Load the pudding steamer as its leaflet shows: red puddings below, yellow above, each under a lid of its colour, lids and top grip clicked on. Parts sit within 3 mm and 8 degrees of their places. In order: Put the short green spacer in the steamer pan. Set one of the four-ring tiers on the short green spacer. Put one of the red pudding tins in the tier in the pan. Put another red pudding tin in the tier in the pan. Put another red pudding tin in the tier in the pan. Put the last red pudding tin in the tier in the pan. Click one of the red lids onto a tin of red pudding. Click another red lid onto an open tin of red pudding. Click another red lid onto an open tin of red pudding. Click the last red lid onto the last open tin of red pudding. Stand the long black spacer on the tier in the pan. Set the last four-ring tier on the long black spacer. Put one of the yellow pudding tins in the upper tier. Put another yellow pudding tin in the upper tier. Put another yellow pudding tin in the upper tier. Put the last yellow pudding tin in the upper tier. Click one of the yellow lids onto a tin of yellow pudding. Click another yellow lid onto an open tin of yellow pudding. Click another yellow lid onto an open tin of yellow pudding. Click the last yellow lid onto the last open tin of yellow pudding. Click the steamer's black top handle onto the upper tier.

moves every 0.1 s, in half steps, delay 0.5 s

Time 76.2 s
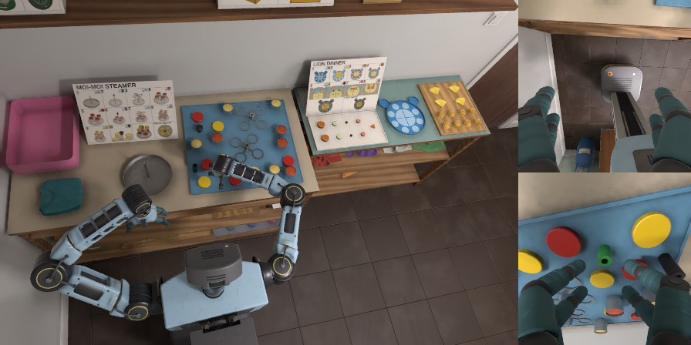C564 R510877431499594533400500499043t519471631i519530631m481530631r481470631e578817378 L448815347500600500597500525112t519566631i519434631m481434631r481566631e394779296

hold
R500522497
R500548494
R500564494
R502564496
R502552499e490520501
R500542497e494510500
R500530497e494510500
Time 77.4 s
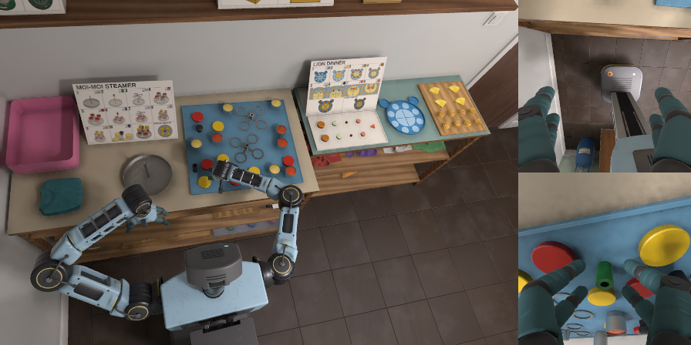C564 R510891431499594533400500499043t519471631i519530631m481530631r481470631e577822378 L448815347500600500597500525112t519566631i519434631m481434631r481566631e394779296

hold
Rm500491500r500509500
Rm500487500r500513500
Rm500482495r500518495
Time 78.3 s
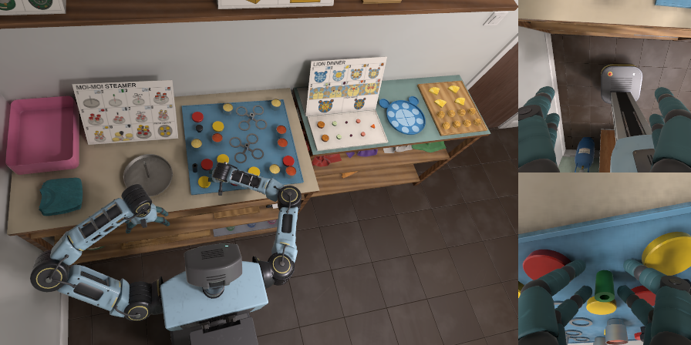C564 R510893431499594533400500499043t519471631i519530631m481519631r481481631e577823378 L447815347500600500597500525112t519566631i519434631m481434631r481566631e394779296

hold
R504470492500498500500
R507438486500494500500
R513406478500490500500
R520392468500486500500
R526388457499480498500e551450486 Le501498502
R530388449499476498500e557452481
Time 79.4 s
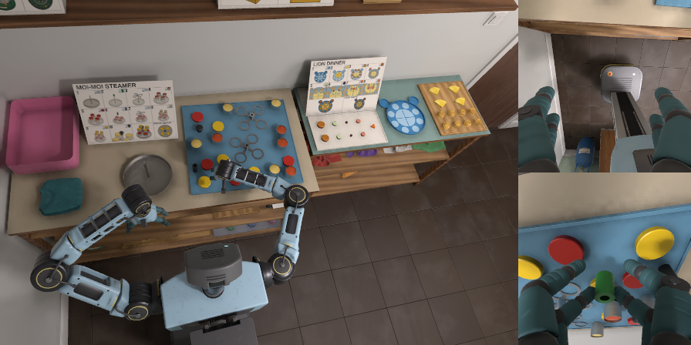C564 R513875426496594533400499490043t519471631i519530631m481517630r481483630e584816377 L447815347500600500597500525112t519566631i519434631m481434631r481566631e394779296

R518446469
hold
hold
hold
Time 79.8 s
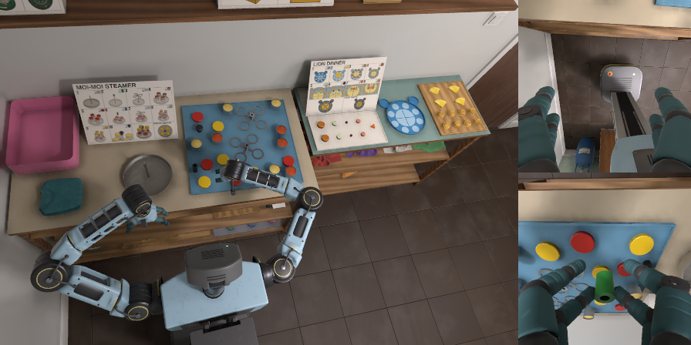C564 R518857417491594533403500475043t519471631i519530631m481517630r481483630e595809372 L448815347500600500597500525112t519566631i519434631m481434631r481566631e394779296

hold
hold
B502498506
B505496517
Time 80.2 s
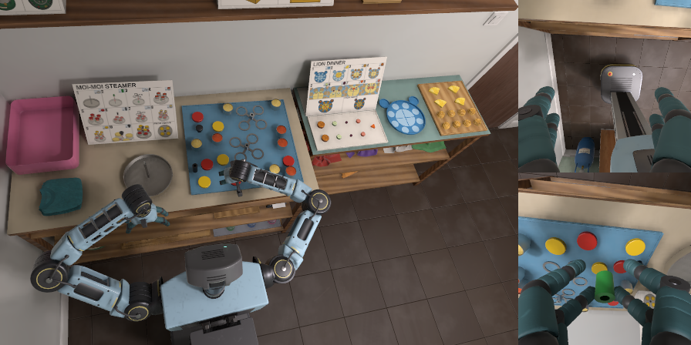C564 R520851413490594532405500470043t519471631i519530631m481517630r481483630e598807370 L448815347500600500597500525112t519566631i519434631m481434631r481566631e394779296

B509492529
L501500502 B513489541
B517487551
B520485561
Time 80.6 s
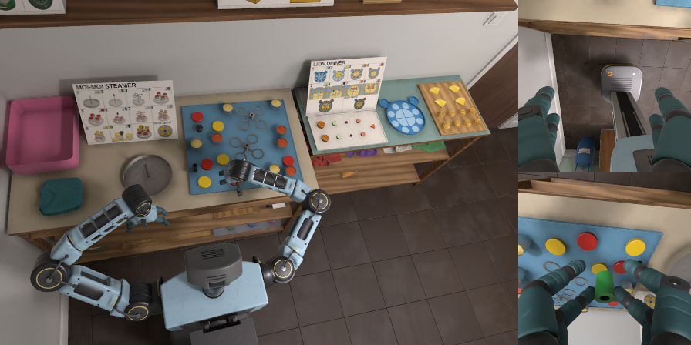C564 R519851413490594532405500469043t519471631i519530631m481517630r481483630e597807371 L447815347500600500597500526112t519566631i519434631m481434631r481566631e394779296

R500498497500498500500 B523483568
R500498497 B525481574
B526480578
B526480581
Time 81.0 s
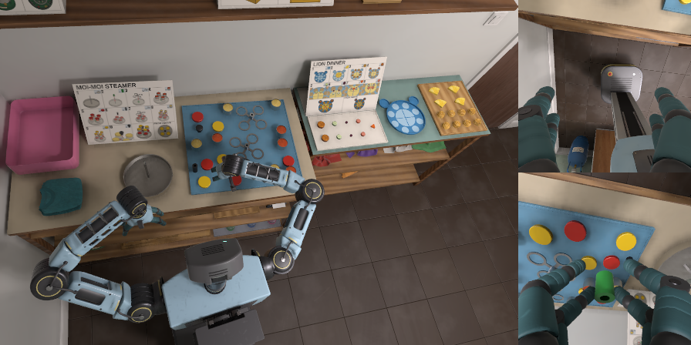C564 R507851419486594530409500459043t519471631i519530631m481517630r481483630e589807386 L443815346500600500593500536112t519566631i519434631m481434631r481566631e395779289

B526480581
B526481579
B525482575
B523483569
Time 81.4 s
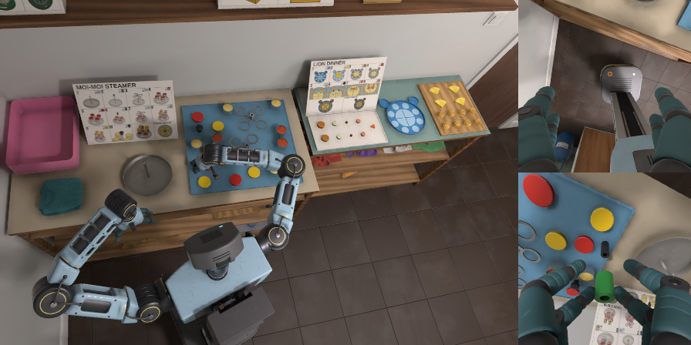C564 R482851427480594527420500440043t519471631i519530631m481517630r481483630e569807412 L435815342500600500584500555112t519566631i519434631m481434631r481566631e400779276

B520484562
B517486553
B514489542
B510492530
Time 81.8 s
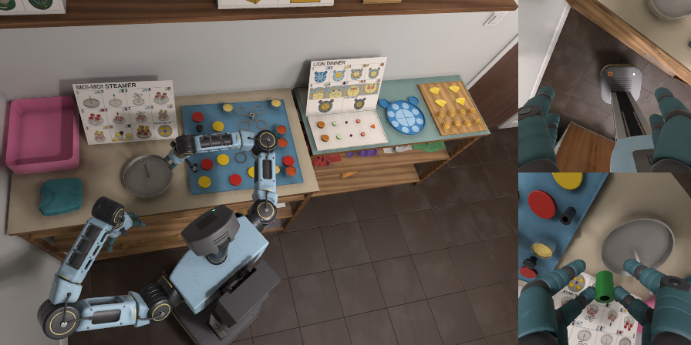C564 R454851429475594521436500423043t519471631i519530631m481517630r481483630e542807434 L427815335500600500569500572112t519566631i519434631m481434631r481566631e408779264

B506495519
hold
hold
hold
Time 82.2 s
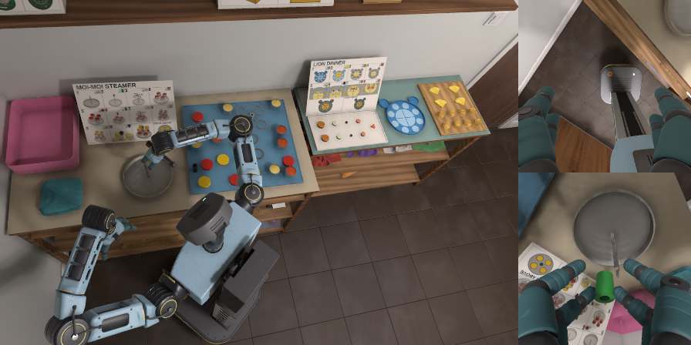C564 R435851427472594517449500414043t519471631i519530631m481517630r481483630e521807446 L423815330500600500557500582112t519566631i519434631m481434631r481566631e416779256

hold
hold
R500506500500502500500
R502510499
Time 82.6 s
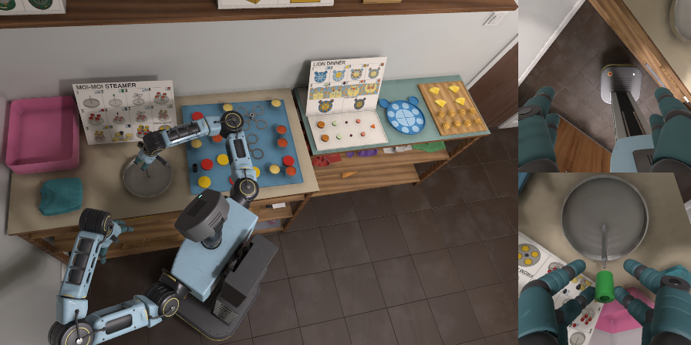C564 R430851426471594516452500412043t519471631i519530631m481517630r481483630e516807448 L422815329500600500554500584112t519566631i519434631m481434631r481566631e417779255

R502510499500502500500
R502510499500502500500
R502514499
R502522499
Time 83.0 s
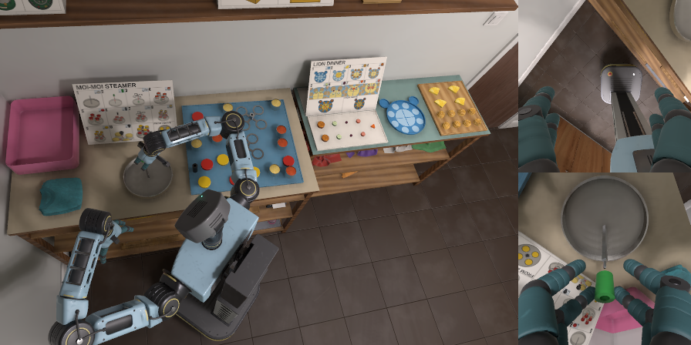C564 R430851426471594516451500413043t519471631i519530631m481517630r481483630e516807448 L422815329500600500554500584112t519566631i519434631m481434631r481566631e417779255

R502530499
R503534500
R503538500
R502546499
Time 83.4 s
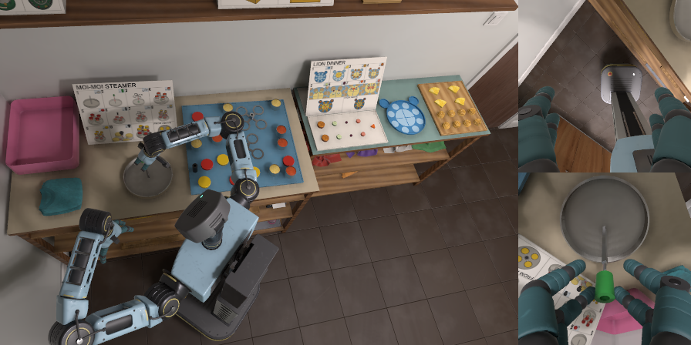C564 R430853426471594517450500413043t519471631i519530631m481517630r481483630e516807448 L422815329500600500554500584112t519566631i519434631m481434631r481566631e417779255

R502568499
R502588499
R503604500e494534500
R503608500
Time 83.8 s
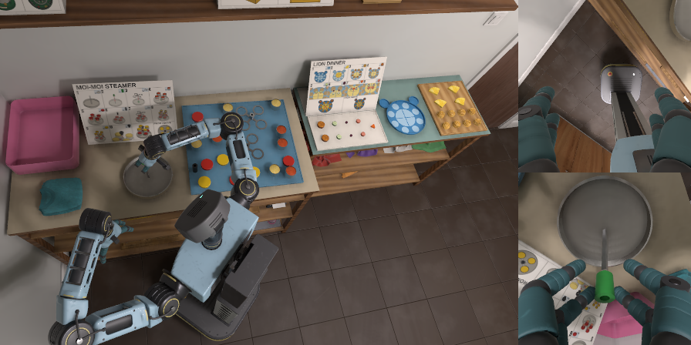C564 R430859426471594517450500413043t519471631i519530631m481517630r481483630e516810448 L422815329500600500554500584112t519566631i519434631m481434631r481566631e417779255

R502602499
R502592499
R502572499
R503554500
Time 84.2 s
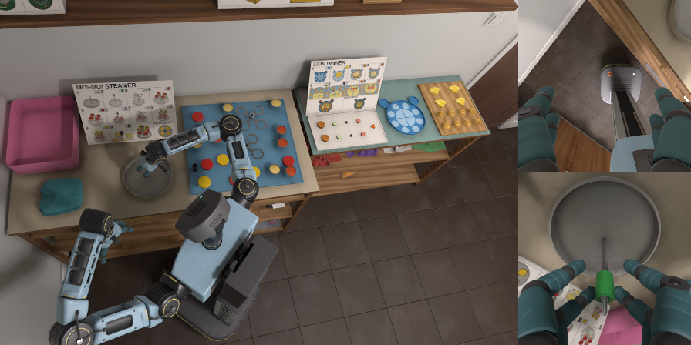C564 R430873426472594517450500413043t519471631i519530631m481517630r481483630e516815448 L422815329500600500554500584112t519566631i519434631m481434631r481566631e417779255

R503536500
R502524499
R502512499
hold
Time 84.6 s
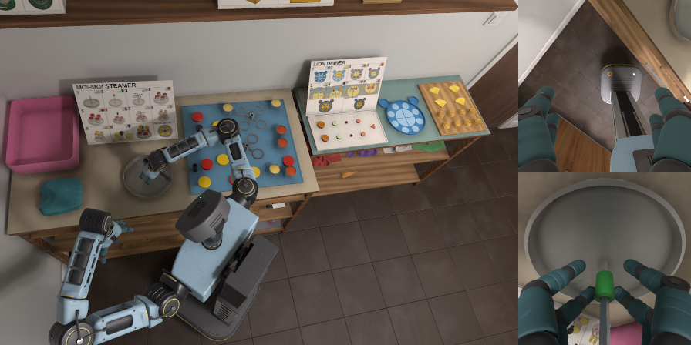C564 R430889426472594517450500413043t519471631i519530631m481517630r481483630e514821448 L422815329500600500554500584112t519566631i519434631m481434631r481566631e417779255

hold
hold
Rm500491497r500509497
Rm500499500r500500499
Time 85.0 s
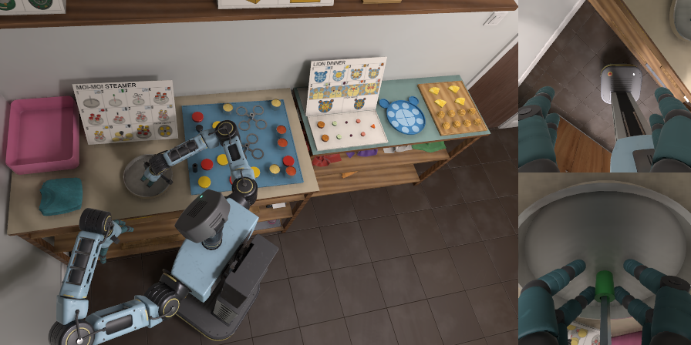C564 R430895426471594517450500413043t519471631i519530631m481517630r481483630e514823447 L422815329500600500554500584112t519566631i519434631m481434631r481566631e417779255

Rt500498500i500502500m500502500r500498500
Rt500495500i500505500m500504500r500496500
Rt500493500i500507500m500514501r500486501
Rt500497500i500503500m500516501r500485501
Rm500512501r500488501
hold
R503482500
R507450502
R510410505m500501500
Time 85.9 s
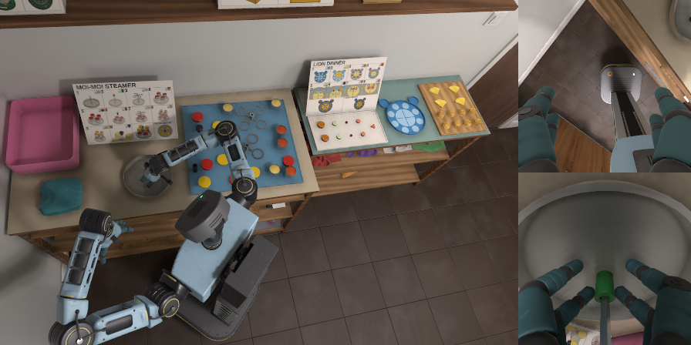C564 R430895426471594517450500413052t519465631i519534631m481525630r481475630e514823447 L422815329500600500554500584112t519566631i519434631m481434631r481566631e417779255

R514374507e523450509
R516354507e524442506
R518342509e521438503
R526346512e528444502
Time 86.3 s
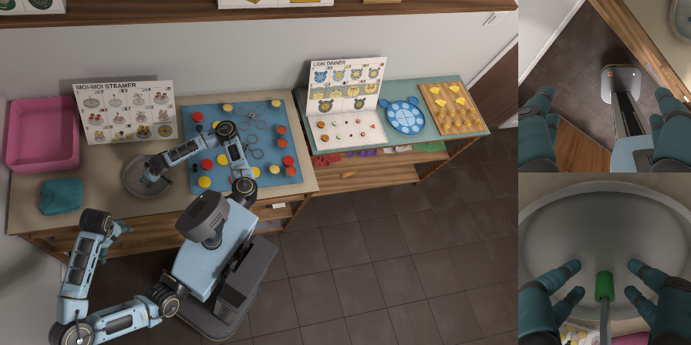C564 R430894426471594517450500413053t519466631i519534631m481533631r481466631e514822448 L422815329500600500554500584112t519566631i519434631m481434631r481566631e417779255

R540356519
R565394534499500498500
R598452551
R624502563499498496500
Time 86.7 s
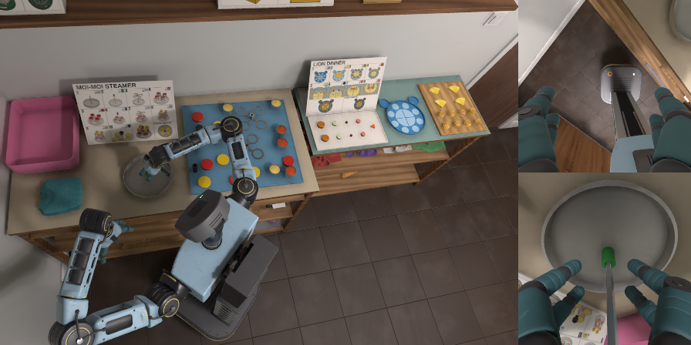C564 R433873428471594517450500413052t519466631i519534631m481534631r481466631e519813449 L422815329500600500554500584112t519566631i519434631m481434631r481566631e417779255

R638530567
R643536568499498496500
R643538565
R647538562499498496500
